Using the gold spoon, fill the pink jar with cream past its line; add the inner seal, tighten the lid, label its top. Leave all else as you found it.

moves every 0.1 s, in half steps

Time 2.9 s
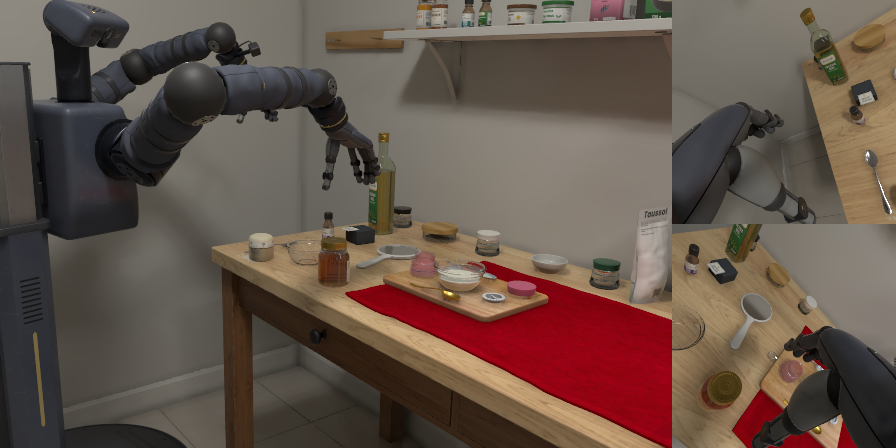C513 R505556596500600500563500577096t515488623i521606624m504606625r487607622l472604602e447509509 L447531681500600500437500423096t515512623i521394624m504394625r487393622l472396602e363500703

hold
B500500498
B500500493
B500500486
B500500479
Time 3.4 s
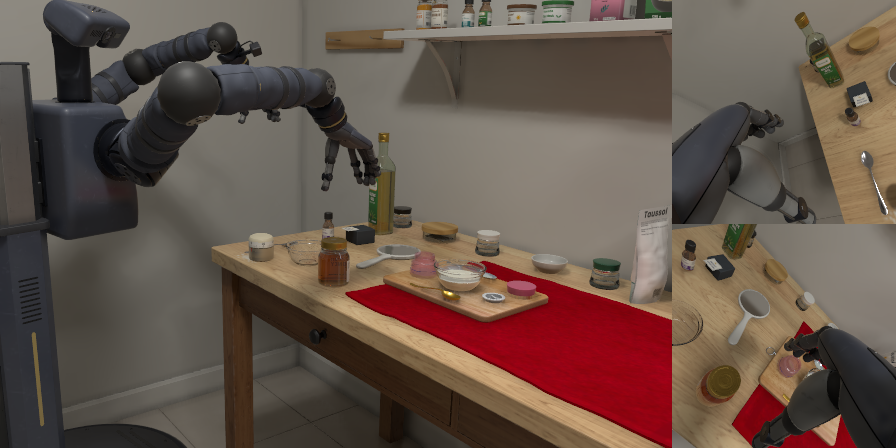C513 R505556592500600500566500576096t515488623i521606624m504606625r487607622l472604602e445509507 L449531678500600500434500425096t515512623i521394624m504394625r487393622l472396602e365500702

B500500472
R499500497 L501500498 B500500466
B500500460
B500500454
B500500448
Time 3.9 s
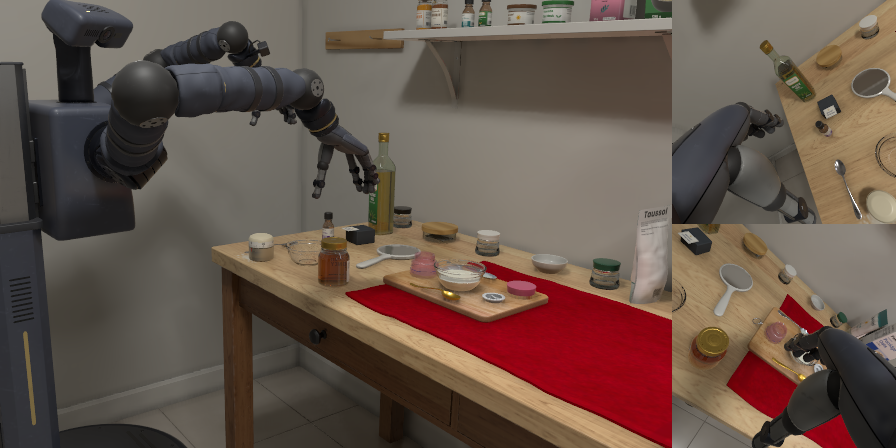C513 R502556569500600500576500565096t515488623i521606624m504606625r487607622l472604602e432509495 L460531663500600500424500435096t515512623i521394624m504394625r487393622l472396602e380500699

R501500498 L501500498 B500500443
B500500439
B500500434
R498498499 B500500430
L498498499 B500500426
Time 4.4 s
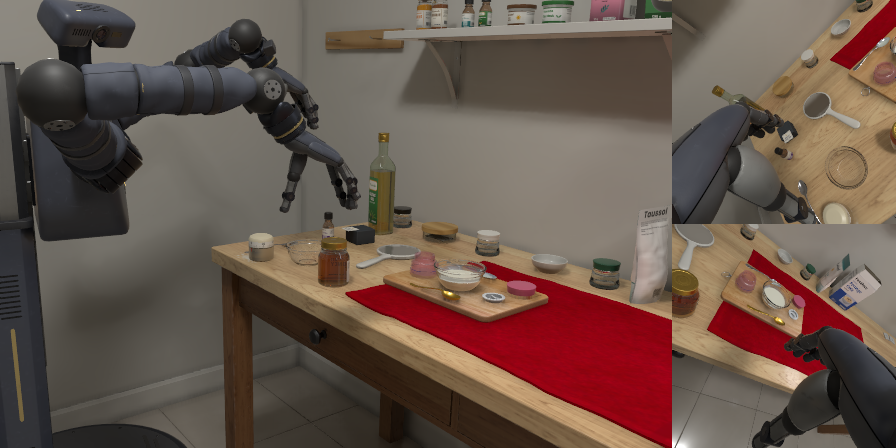C513 R491556533500600500590500544096t515488623i521606624m504606625r487607622l472604602e406509479 L474531634500600500410500456096t515512623i521394624m504394625r487393622l472396602e404500690

B500500423
R498500499 B500500420
B500500418
B500500417
B500500416
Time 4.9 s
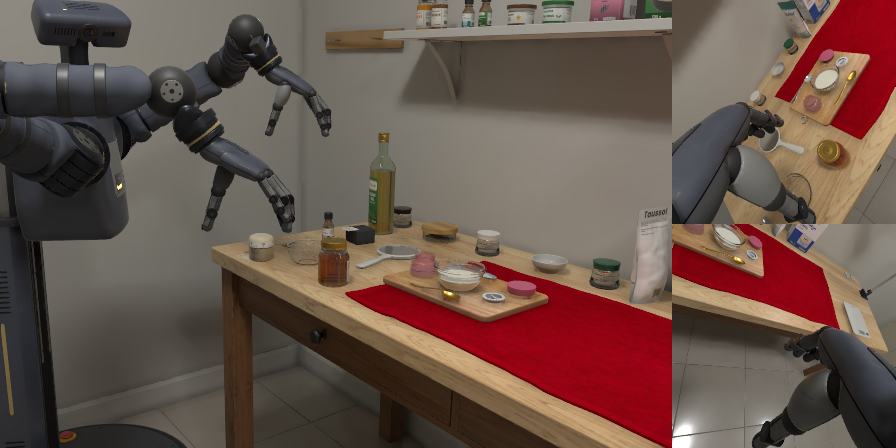C513 R465556493500600500599500515096t515488623i521606624m504606625r487607622l472604602e368509469 L479531595500600500401500485096t515512623i521394624m504394625r487393622l472396602e429500670

L500500500 B500500416
B500500416
B500500416
B500500417
B500500420
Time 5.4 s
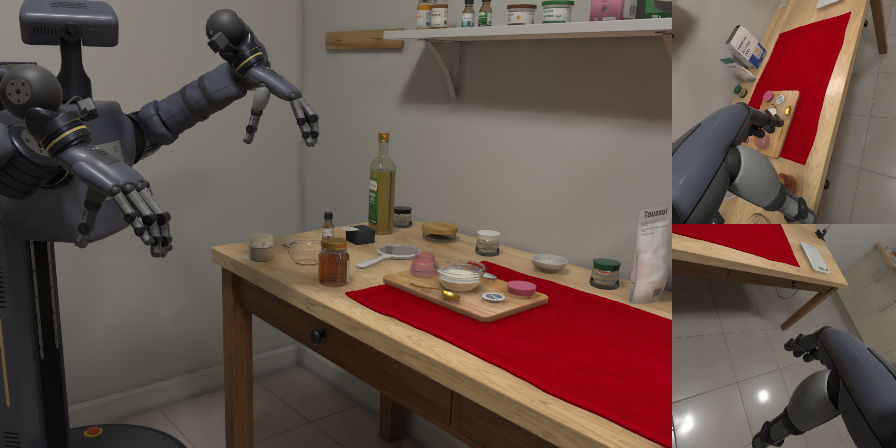C513 R431556465500600500599500486096t515488623i521606624m504606625r487607622l472604602e327509470 L474531559500600500401500514096t515512623i521394624m504394625r487393622l472396602e449500642

B500500423
B500500425
B500500428
B500500432
B500500437
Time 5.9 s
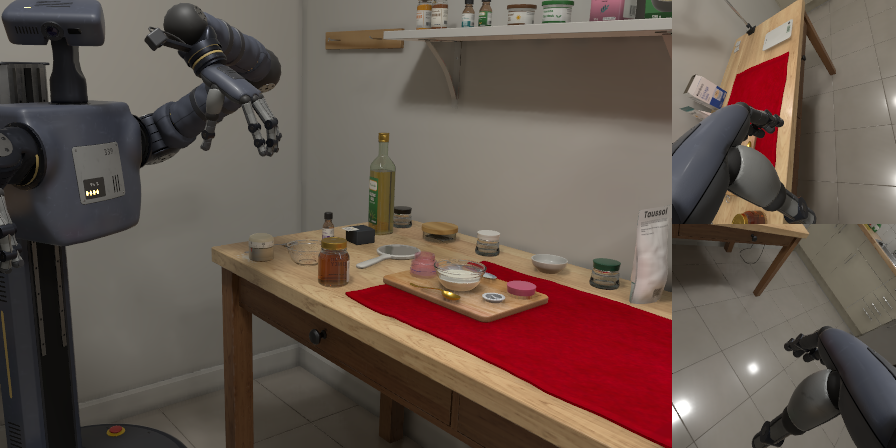C513 R388556448500600500590500457096t515488623i521606624m504606625r487607622l472604602e293509482 L457531524500600500410500543096t515512623i521394624m504394625r487393622l472396602e458500613

B500500442
R502500501 L501500503 B500500447
B500500453
B500500459
R502498501 B500500465
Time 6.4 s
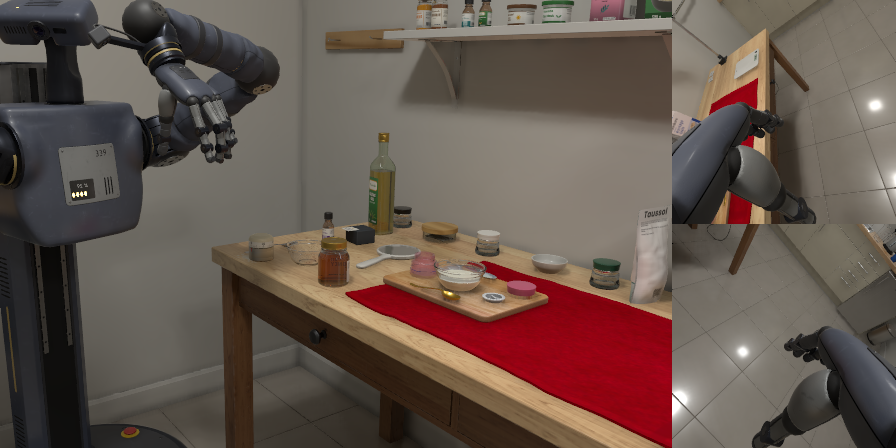C513 R361557444500600500581500442096t515488623i521606624m504606625r487607622l472604602e273509495 L443531506500600500419500559096t515512623i521394624m504394625r487393622l472396602e459500593

L501500503 B500500471
B500500477
R502500501 B500500484
R504500502 L502500501 B500500491
B501500497
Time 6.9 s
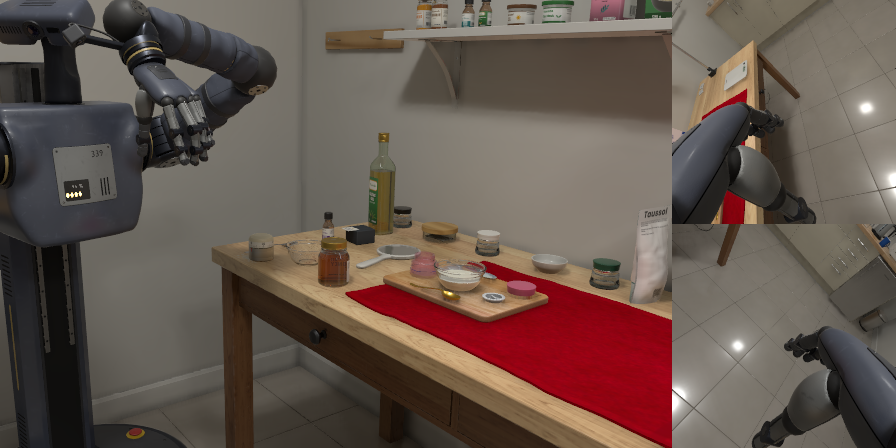C513 R351556443500600500577500436096t515488623i521606624m504606625r487607622l472604602e265509501 L437531501500600500423500564096t515512623i521394624m504394625r487393622l472396602e459500585

B507500500
L502500501 B515500501
B524500501
B533500501
B542500500
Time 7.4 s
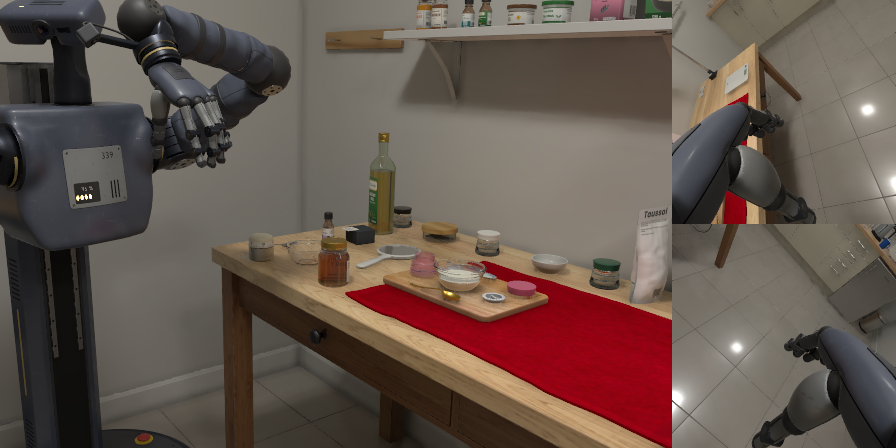C513 R361556436500600500577500436096t515488623i521606624m504606625r487607622l472604602e273509495 L446531494500600500423500564096t515512623i521394624m504394625r487393622l472396602e466500579

B549500500
B554500500
B559500501
B564500500
B567500500
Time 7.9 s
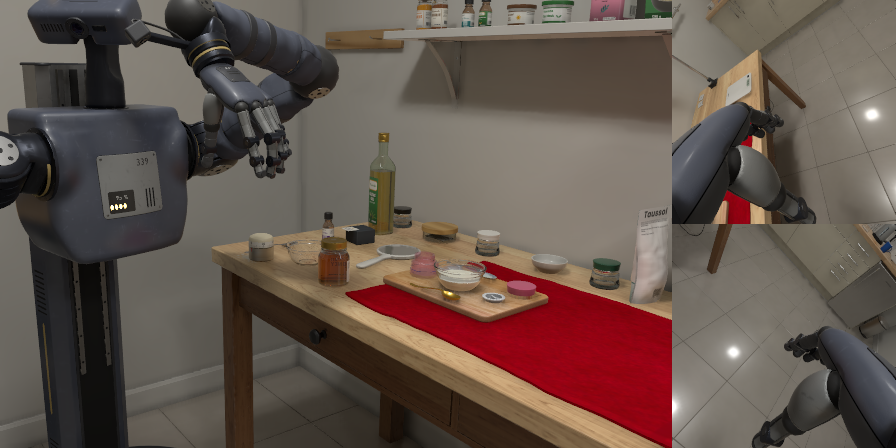C513 R383556418500600500577500436096t515488623i521606624m504606625r487607622l472604602e296509476 L468531476500600500423500564096t515512623i521394624m504394625r487393622l472396602e490500559

B569500500
B570500501
B569500500
B567500500
B564500500
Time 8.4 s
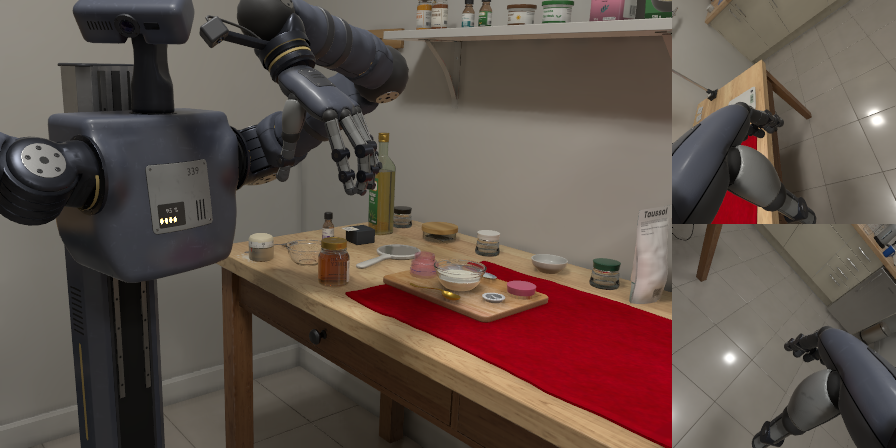C513 R415556391500600500577500437096t515488623i521606624m504606625r487607622l472604602e325509452 L500531449500600500423500563096t515512623i521394624m504394625r487393622l472396602e519500535

B560500501
B555500500
B548500500
B541500500
B534500500
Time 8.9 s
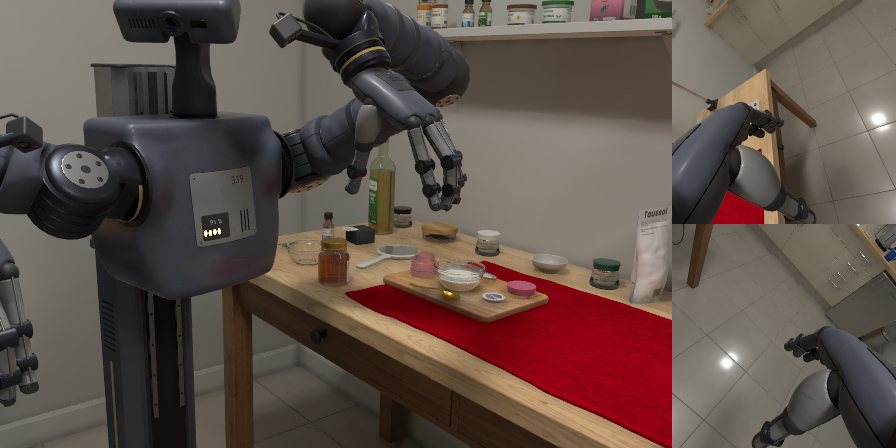C513 R436557374500600500577500437096t515488623i521606624m504606625r487607622l472604602e347509433 L521531432500600500423500563096t515512623i521394624m504394625r487393622l472396602e541500517

B526500500
B516500500
B507500500
B501500503
B500500510
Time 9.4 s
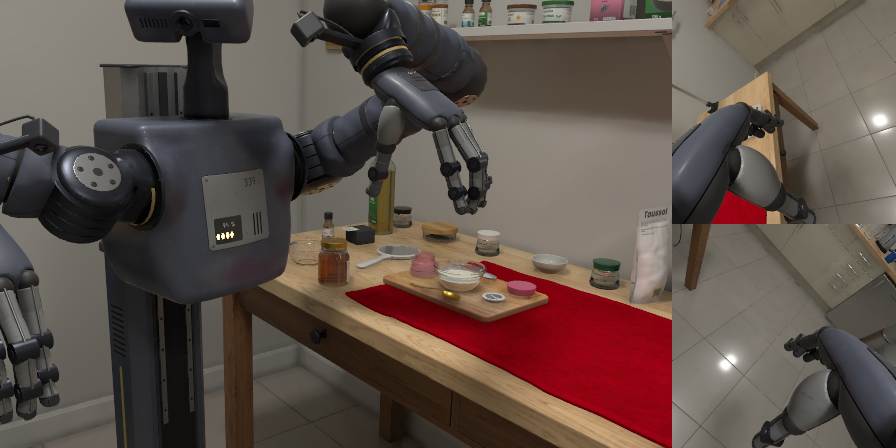C513 R441556371500600500578500437096t515488623i521606624m504606625r487607622l472604602e354509428 L525531429500600500422500563096t515512623i521394624m504394625r487393622l472396602e547500513

B500500520
B500500529
R504500500 L506502502 B500500537
B500500545
R502498501 B500500552
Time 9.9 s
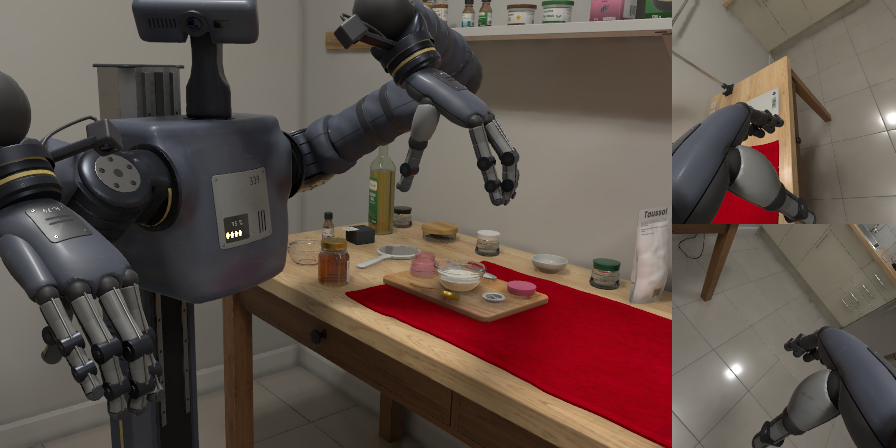C513 R461556372500600500585500448096t515488623i521606624m504606625r487607622l472604602e365509419 L538531441500600500415500552096t515512623i521394624m504394625r487393622l472396602e548500525

B500500558
L502500501 B500500564
B500500569
R501500503 L501498503 B500500574
B500500577
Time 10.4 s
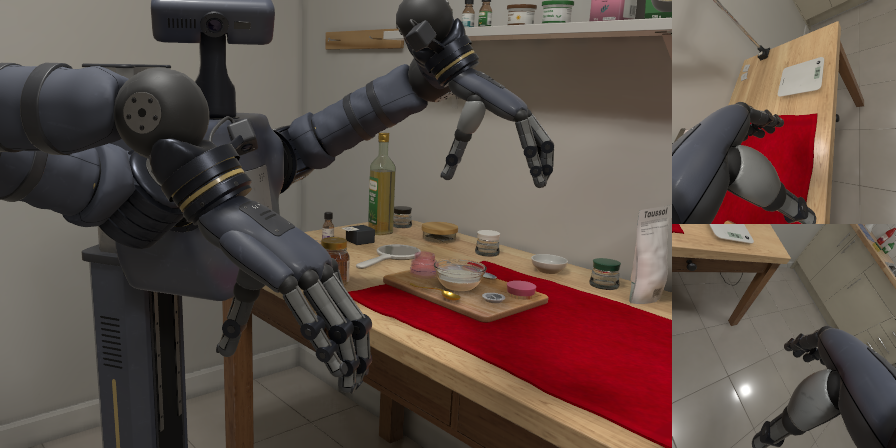C513 R500556383500600500596500471096t515488623i521606624m504606625r487607622l472604602e394509403 L555531469500600500404500529096t515512623i521394624m504394625r487393622l472396602e544500552

B500500580
B500500581
B500500582
B500500582
B500500581
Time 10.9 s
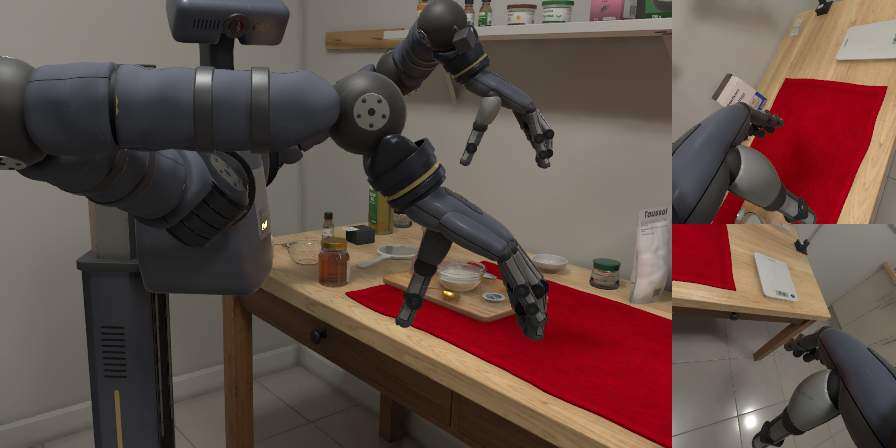C513 R540556407500600500600500502096t515488623i521606624m504606625r487607622l472604602e433509395 L567531507500600500400500498096t515512623i521394624m504394625r487393622l472396602e530500582

B500500579
B500500575
B500500571
B500500566
B500500561
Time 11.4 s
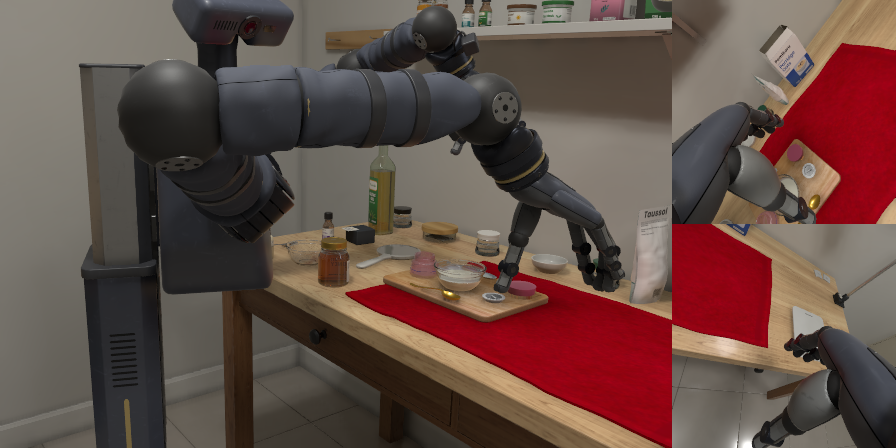C513 R567556439500600500596500529096t515488623i521606624m504606625r487607622l472604602e469509398 L566531542500600500404500471096t515512623i521394624m504394625r487393622l472396602e511500605

B500500554
B500500547
B500500539
R499500497 L499500497 B500500531
B500500523
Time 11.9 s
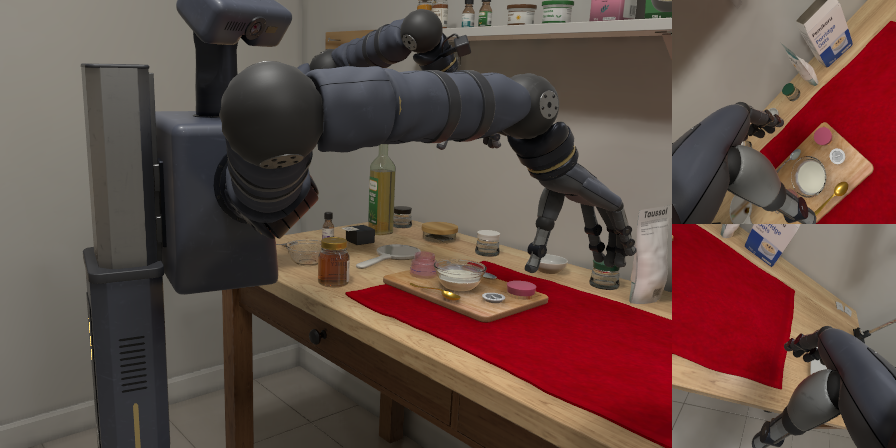C513 R579557459500600500590500543096t515488623i521606624m504606625r487607622l472604602e489509404 L562531561500600500410500457096t515512623i521394624m504394625r487393622l472396602e496500615

R499498497 L501500498 B500500514
R497498497 L501500498
hold
hold
hold
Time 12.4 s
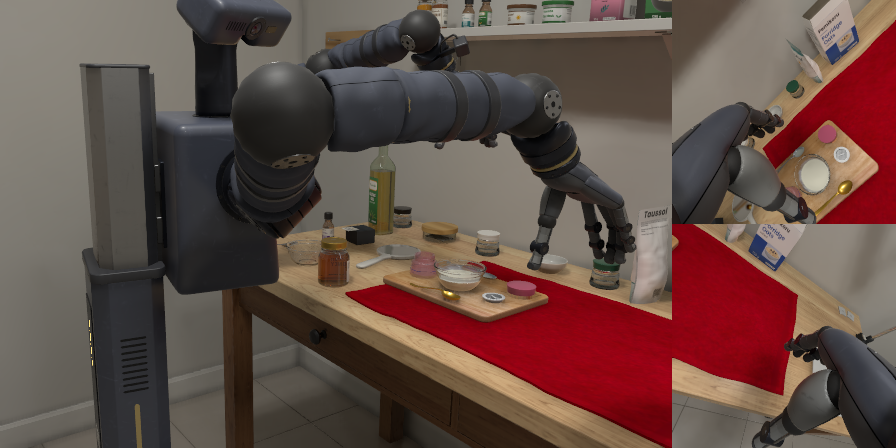C513 R579556461500600500589500545096t515488623i521606624m504606625r487607622l472604602e492509405 L561531562500600500411500455096t515512623i521394624m504394625r487393622l472396602e494500616

hold
hold
Li499500500m500507500r500502500
Li497500500m500533494r500520501l501508504
Li495500500m501556473r501552487l503537506
Li495500500m502552457r502563457l507561486
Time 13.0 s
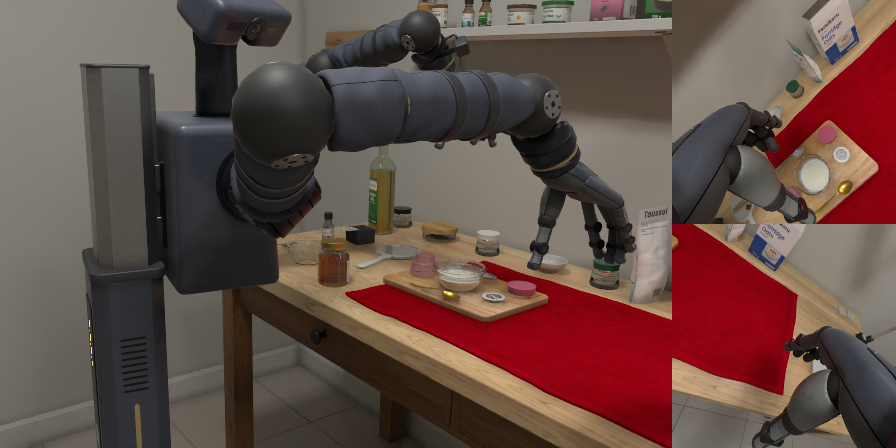C513 R579556461500600500589500545096t515488623i521606624m504606625r487607622l472604602e491509405 L561531562500600500411500455080t515512623i517395624m505440610r488431617l473419609e494500616

Lm502529460r502543447l506555457
Lr502515460l505527453
Lm501502491r501501486
Lm500500494r500500498l500499493
Lm500500496r500500498l500500498
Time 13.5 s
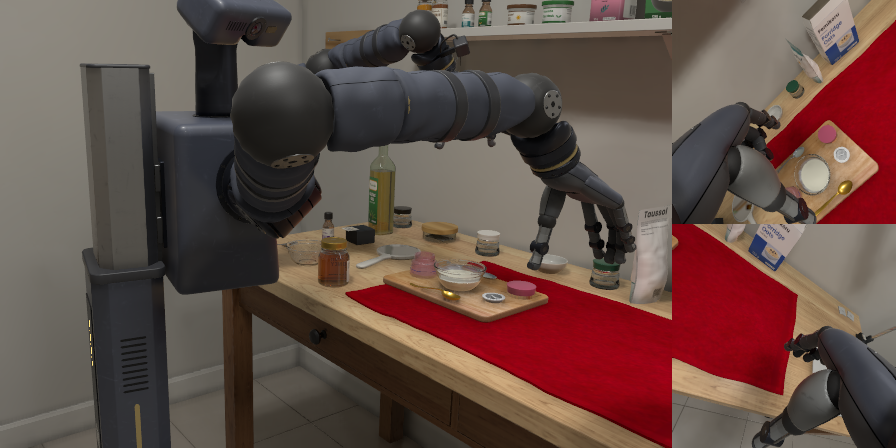C513 R579556461500600500589500545096t515488623i521606624m504606625r487607622l472604602e491509405 L561531562500600500411500455072t515512623i515395624m506457575r490460570l479461562e494500616

Rm500499500 Lr500499497l500500498
Ri498500500m500485500r500492501l500499501 Lr500500498l500500498
Ri496500500m500453485r500462496l502480507 Lr500500498
Ri495500500m501445465r502437471l505448498 Lr500500499
Rm502457453r502446450l507437471
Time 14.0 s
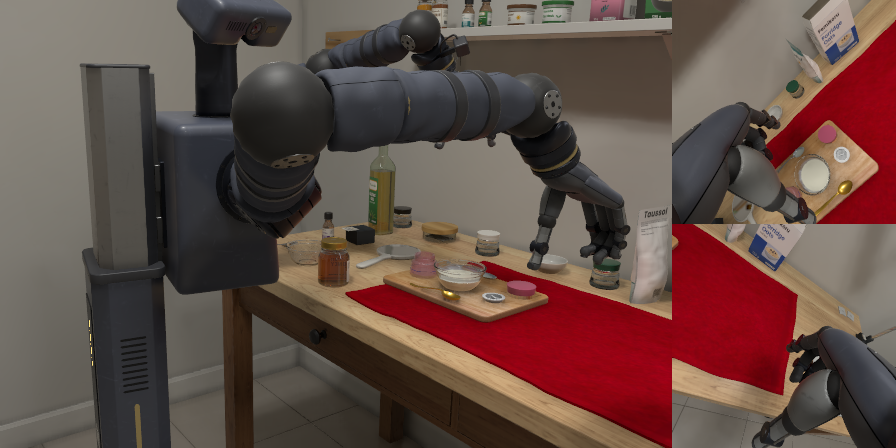C513 R579556461500600500589500545077t515488623i517605624m505554602r488554607l475567607e491509405 L561531562500600500411500455072t515512623i515395624m506457574r490460566l479461560e494500616

Ri498500500m502482464r502472451l505458452
Rr501495472
Rm501499494l500500482
Rm500499498r500501497
Rr500500498l501500498
R501502507500496500500t500508501i499492501r500500499 L497508503500498500500t500492502i500514502
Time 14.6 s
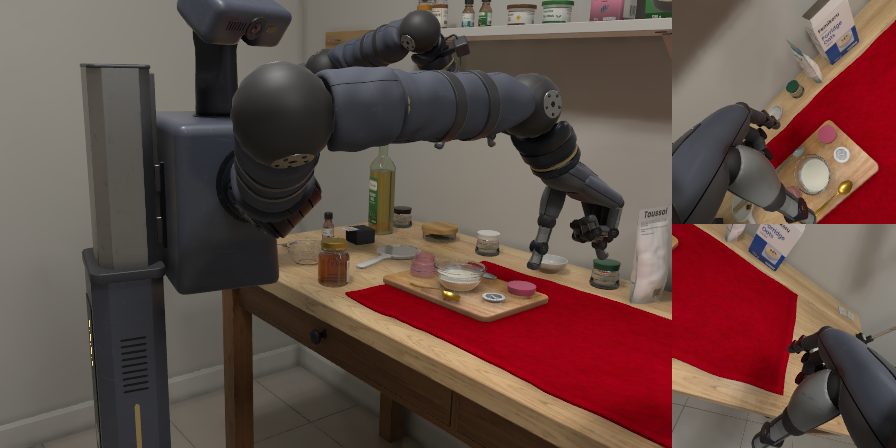C513 R579556461500600500589500545072t515488623i516605624m506544574r490540567l478539561e491509405 L561531562500600500411500455072t515512623i515395624m506457574r490460566l479461560e494500616

R504506521500492500500t500512501i499489501 L492522509501494498500t500488501i500517498
R506512542500484500500t500512501i500488501 L486540522502488496500t500489501i500515496
R510518563500474500500t500511498i500487492 L480560533502484494500t500490499i500512487
R514522575500470500500t500511492i500487487 L475572537502480494500t500491494i501512485
R516524579500468500500t500512486i500494493 L473576538502478494500t500488486i501511488
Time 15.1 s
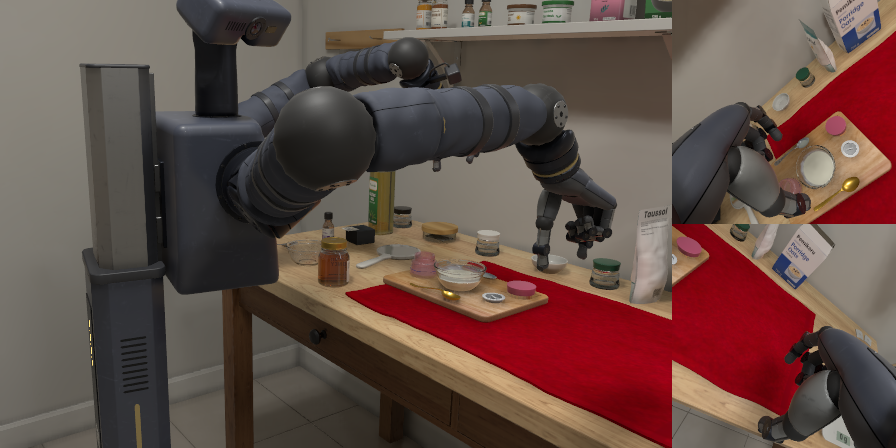C513 R581559471500600500582500558046t515504624i515586622m506543574r490540566l479539560e503515405 L558541567503600502415503447046t515498624i515417616m506457574r490460566l479461560e493505623

R513520571500470500500t500503494i500497492 L475568533502482494500t500489483i501510494e493520527
R510516554500478500500t500502493e563558511 L481550524502486496500t500490487i501509499
R507512540500484500500t500502499i501497498l500500499e548544514 L485538520501488498500t501488494i501512500
R506510533500486500500t500507497i501495499m500500498r500500498l500500498e532520511 L487534516503490499500t502489498i501505500
R508510538501484498500t500501498i500500499m500501500r501500500l500500499e524474519 L487538521503490497500t502489500i501505500
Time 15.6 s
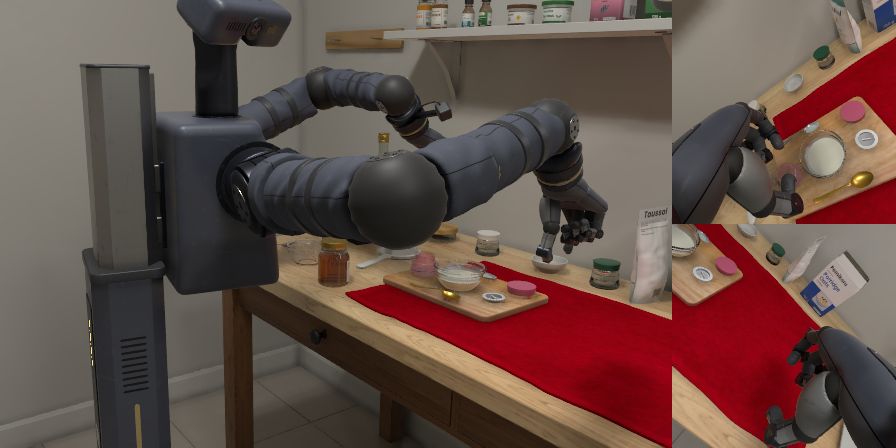C513 R584564488499600499566501575032t515514612i516579612m506543574r490540566l479539559e519528409 L552557575507600504425508434016t517477607i517435608m506457574r490460566l479461560e491510628

R511514555501478498500m500500501r500500501 L480552526502486496500
R511518570500472500500m500500501r500500501l500500501 L475566533502482496500t500494500
R514522580502470501500i500501500 L475572537502480494500t499501499i500505498m500500499r500500499l500500499e499528517
R516524581502468501500 L476576536502480494500t500502500i500501500m500499500r499500500l501500500e496508509
R515524578502468501500 L479578530502480494500t500500499i500503499m500500499r500500499e501510503
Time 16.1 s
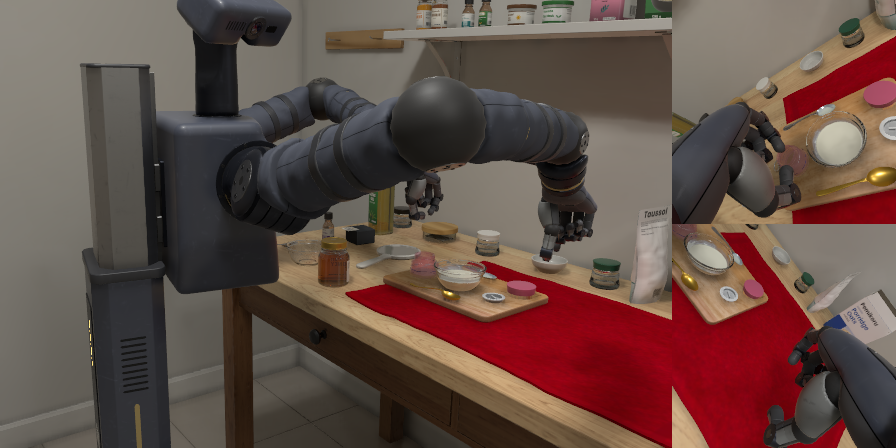C513 R588569506500600499545501589034t516513610i515581610m506544574r490540566l478539560e531511422 L546575584511599507437513423008t517471606i518439607m506457574r490460566l479461559e491515632

R515524578503468499500 L483580525502484494500t501491496i501507496m500500498r500500498l500499498e508526501
R516524581501468498500 L492586518502488496500t500499500i500500499m500500501r501500500l500499500
R516524581500468500500 L500584511501492498500t500500501i499496501m500500501r500500501l500500501
R515524578502468501500 L503566503l500500501
R514522573503468499500 L504544500500498500500
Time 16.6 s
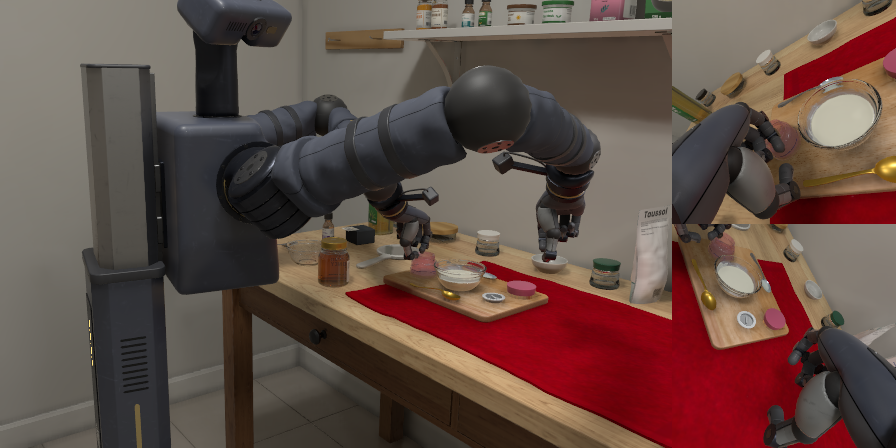C513 R592576528499600499515501599034t516513610i515581610m506544574r490540566l478539560e546509441 L545596589513599510446515417007t518469606i518438607m506456574r490460566l479461560e494526632

R510516559501476498500 L503522499
R505510539500484500500 L501506498
R503504519
R500500504
hold
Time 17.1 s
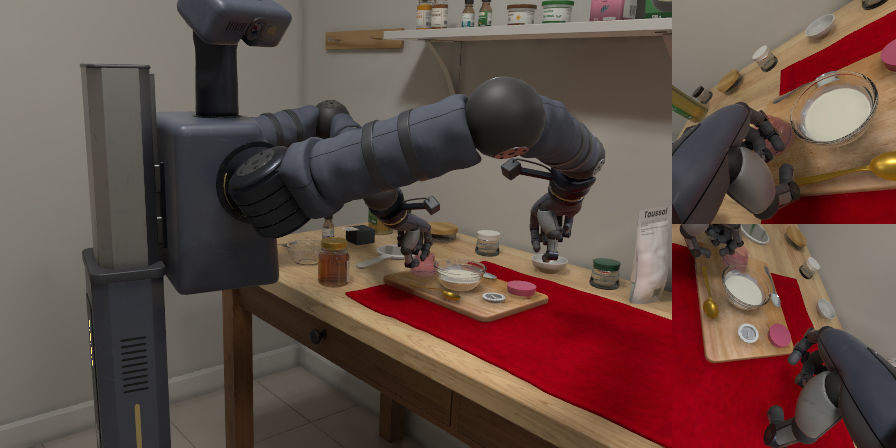C513 R593579537500600499502501600034t516513610i515581610m506544574r490540566l478539560e552512450 L545599588513599510446515417007t517469606i518437607m506456574r490460566l478460559e495528631

hold
R500500500 L499512502
L500526500e506512496
L500534500e508512492
L500538500
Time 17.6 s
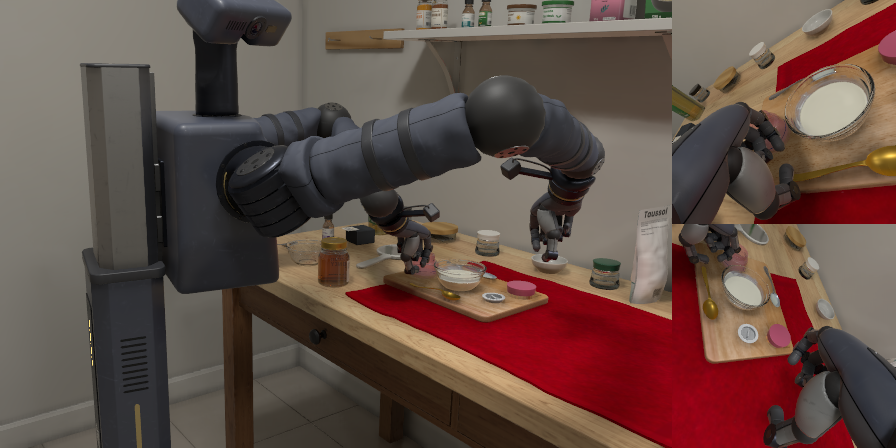C513 R593579537500600500502500600034t516513610i515581610m506544574r490540566l478539560e552511450 L545604588513599510446516417007t517469606i518437607m506456574r490460566l478460559e496530631

L500534500
L500524500
L500518500
L498516499499500502500
L497510497496502505500
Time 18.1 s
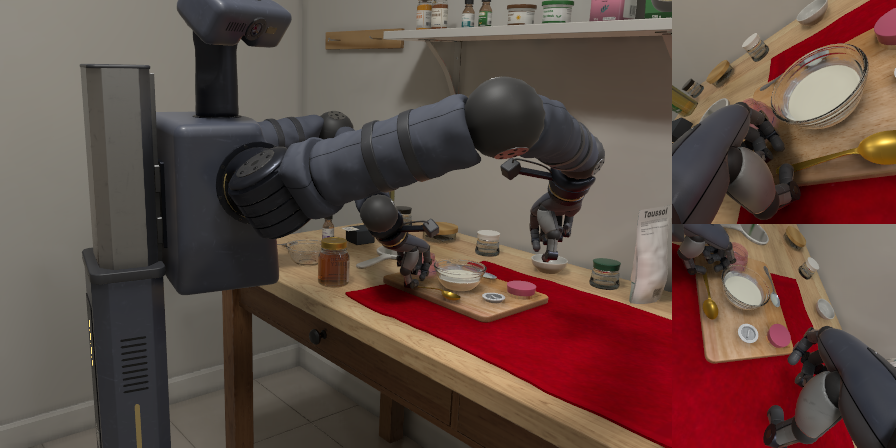C513 R593579537500600500502500600034t516513610i515581610m506544574r490540566l478539560e552512450 L545611588512599510446515417007t518469606i518437607m506456574r490460566l478460559e497534630

L496504494492502509500
L496504494491500511500
L496502494491500511500
L496502494494500508500
L497502497495500507500t500501501
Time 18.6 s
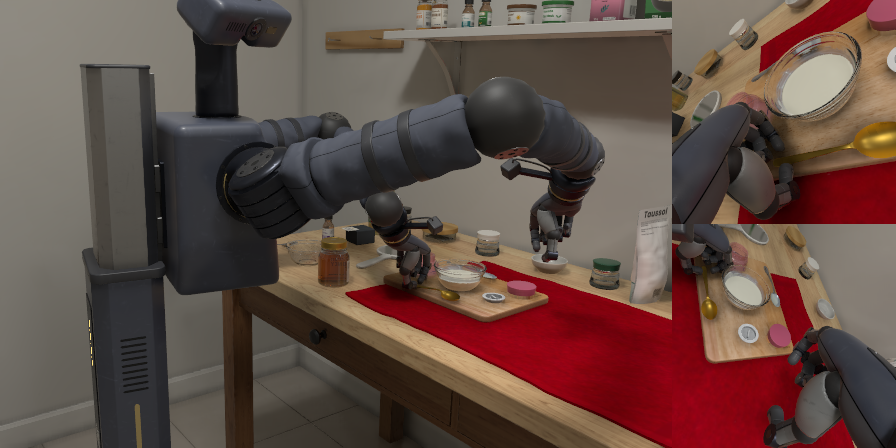C513 R593579537500600500502500600034t516513610i515581610m506544574r490540566l478539560e552512450 L544611586504600503445504417007t518469606i518437607m506456574r490460566l478460559e496535632

hold
hold
hold
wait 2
L500502500
hold
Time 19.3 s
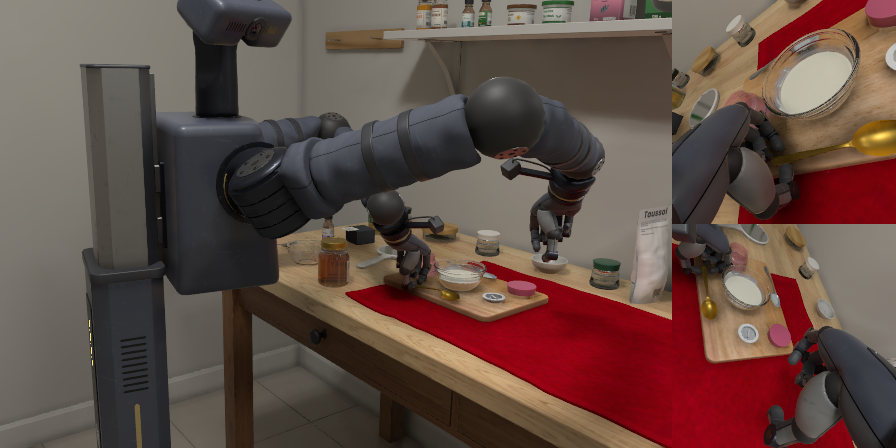C513 R593579537500600500502500600034t516513610i515581610m506544574r490540566l478539560e552512450 L544612586502600501445502417007t518469606i518437607m506456574r490460566l478460559e496535632

hold
hold
Lt500495500i500504501
hold
Li501505500
Li501505500
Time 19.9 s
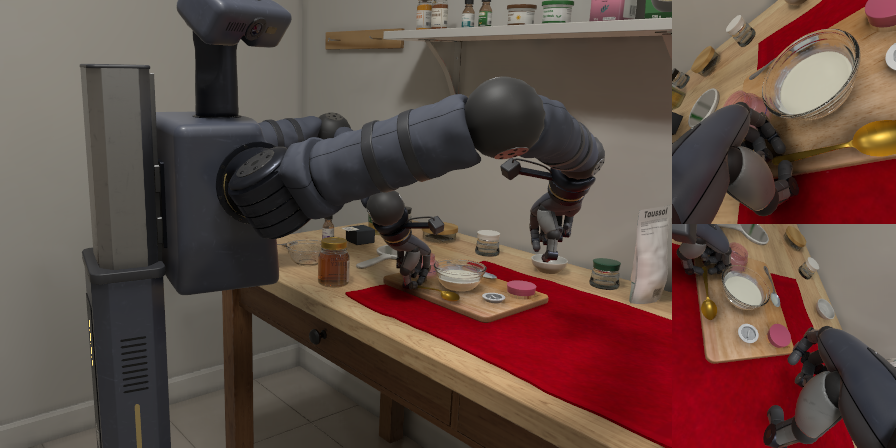C513 R593579537500600500502500600034t516513610i515581610m506544574r490540566l478539560e552512450 L544612586502600501445502417001t518464606i518441608m506457574r490460566l478460559e496535632

Lt500499500i501505500
Lt500502500i500505500
Lt500500499i500502499
Lt500498498i500502498m500500498r500500497l501500498
Lm500500497
